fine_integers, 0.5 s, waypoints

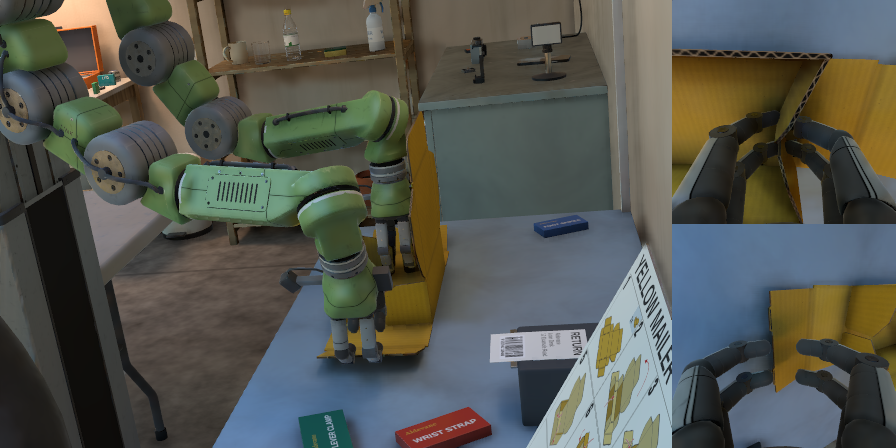R 506 -254 43, 0 39 -92, -1 92 39, 24, tips 18 -20 131, 18 20 131, -18 20 131, -18 -20 130. L 507 95 21, 2 0 -100, 0 100 0, 0, tips 18 3 142, 18 -11 144, -18 -6 141, -18 8 142. Base. Camera 766 -1410 594, -22 93 -30, 97 19 -13
50646,-25434,4260,-130,30754,6277,2403,1831,-1992,13057,1842,2011,13078,-1842,1980,13061,-1842,-1985,13043,50707,9524,2125,-16,31203,-49,0,1836,265,14182,1842,-1120,14383,-1842,-579,14143,-1842,771,14173,0,0,0

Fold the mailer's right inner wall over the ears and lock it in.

50746,-24492,669,4,30734,6282,2400,1831,-2033,13072,1842,1957,13066,-1842,1988,13054,-1842,-2060,13053,50346,9539,331,-81,31403,-7,0,1908,-913,13649,1842,356,13821,-1842,1104,13385,-1842,-935,13463,7,1,1
